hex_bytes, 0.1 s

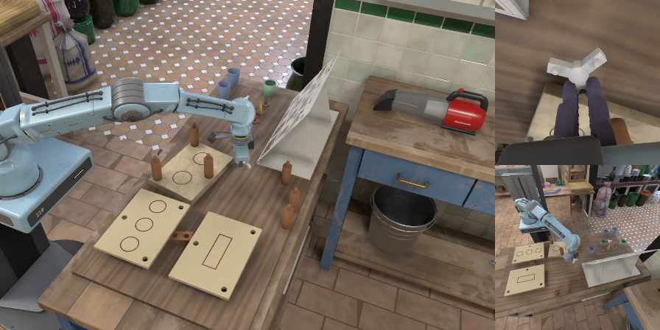R 14 980 1080, 1 100 0, 10 0 -100, 9. Base. Camera 1049, 3 68 73, 100 -4 0

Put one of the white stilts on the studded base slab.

7457987867FF80287CE91800800800
